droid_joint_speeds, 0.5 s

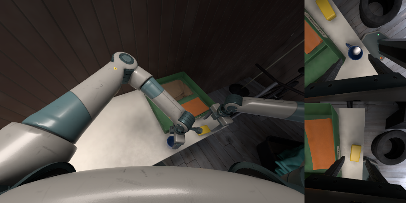R joints 72 72 -108 124 64 -65 -48, 405 -401 145, 1 -1 -100, -96 -28 -1, 84. L joints 84 -12 -119 112 -108 67 35, 307 -138 156, 1 0 -100, -100 8 -1, 104. Torso joints 879. Base. Head 0 54. Camera 120 -1 815, 58 0 -81, 0 -100 0

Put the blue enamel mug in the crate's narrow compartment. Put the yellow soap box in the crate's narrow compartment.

[0.00, 0.01, 0.00, 0.04, -0.03, -0.01, 0.03, 0.35, 0.00, 0.00, 0.00, 0.04, -0.02, 0.01, 0.04, 0.19, 0.000, -0.001, 0.000, -0.001, 0.00, 0.00]
